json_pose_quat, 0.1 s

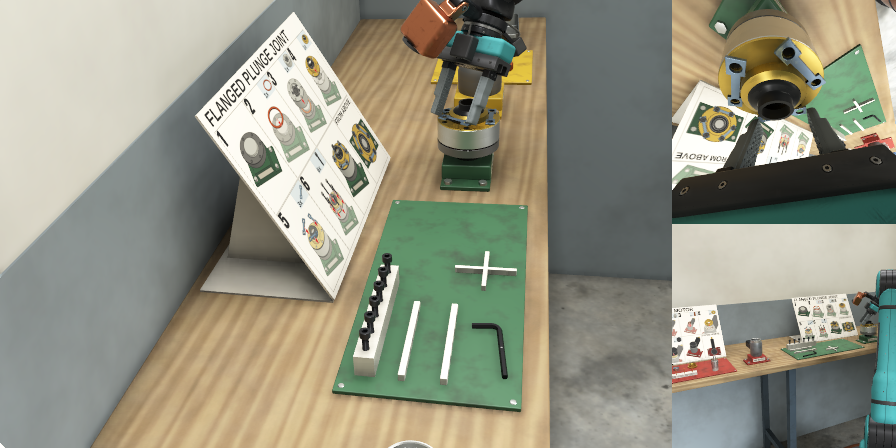R 631 -476 925, 32 43 -84, -80 60 0, 57. Camera 654 687 1427, 13 -85 -51, -99 -11 -8
{"arm": {"position": [0.631, -0.476, 0.925], "rotation": [0.252, -0.430, 0.858, 0.126], "gripper": 0.057}}

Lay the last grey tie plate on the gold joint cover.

{"arm": {"position": [0.631, -0.477, 0.920], "rotation": [0.252, -0.431, 0.858, 0.125], "gripper": 0.054}}
